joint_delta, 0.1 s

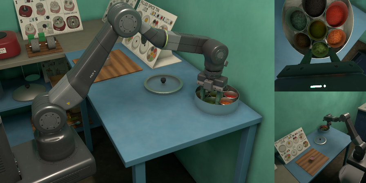R joints 12 52 54 0 74 -34, 671 -199 49, -1 0 -100, 37 -93 0, 55. Torso joints 337. Base. Camera -105 -955 743, 42 74 -52, 86 -51 -4

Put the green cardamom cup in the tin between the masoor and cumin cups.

R500501500500500500515 B500500500
